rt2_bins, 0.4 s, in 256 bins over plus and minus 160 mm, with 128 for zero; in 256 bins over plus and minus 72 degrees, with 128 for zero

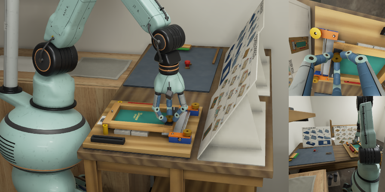R 56 -455 77, 0 0 -100, -23 97 0, 20, tips 0 -18 146, 16 8 147, -15 9 146. Base. Camera -911 -1355 766, 63 65 -42, 71 -70 -3

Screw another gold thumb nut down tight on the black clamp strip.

0 128 128 129 128 128 132 245 128 124 131 134 132 132 122 131 132 128 128 128
